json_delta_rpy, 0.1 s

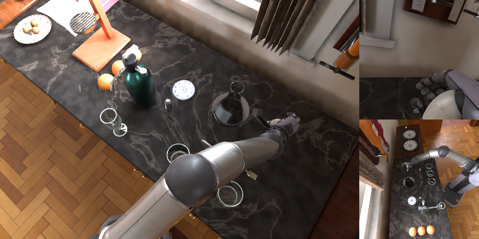R 407 -687 98, 57 -3 -82, 9 -99 10, 66, tips 13 0 104, 18 78 105, 4 79 105, -10 79 102. Camera 137 -369 830, 40 1 -92, -13 -99 -6

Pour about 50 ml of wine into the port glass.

{"arm": {"position": {"x": 1.2, "y": 7.2, "z": 4.6}, "rotation": {"roll": 0.8, "pitch": -3.4, "yaw": 2.4}}}
